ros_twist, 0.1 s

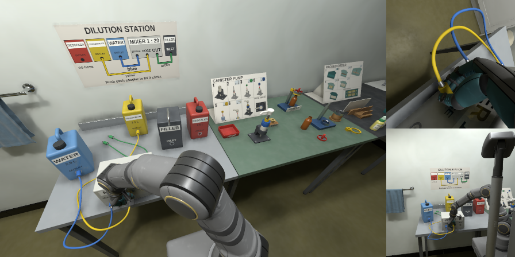R 354 307 47, 29 -44 -85, -6 88 -47, 12, tips 13 27 104, 19 51 105, 6 51 104. Base. Camera 19 136 658, 73 -21 -65, -27 -96 0

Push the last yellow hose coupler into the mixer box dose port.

twist: {linear: {x: 0.000, y: 0.000, z: 0.000}, angular: {x: 0.65, y: 0.05, z: 0.02}}
gripper: {position: 0.000}
thumb: {thumb_x: 0.000, thumb_y: 0.000, thumb_z: 0.000}
index: {index_x: 0.000, index_y: 0.000, index_z: 0.000}
middle: {middle_x: 0.000, middle_y: 0.000, middle_z: 0.000}
cmd_vel: {linear: {x: 0.000, y: 0.000}, angular: {z: 0.00}}
